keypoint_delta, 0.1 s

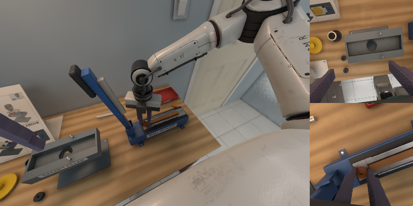R -47 422 267, -3 100 -2, 99 3 -13, 26. L -338 245 66, 0 100 0, 91 0 41, 128. Base. Head -24 47. Camera 516, 0 73 68, 100 0 0

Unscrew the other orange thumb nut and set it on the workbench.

R502500499523500489469500515 L500500500 B500500500 E499499
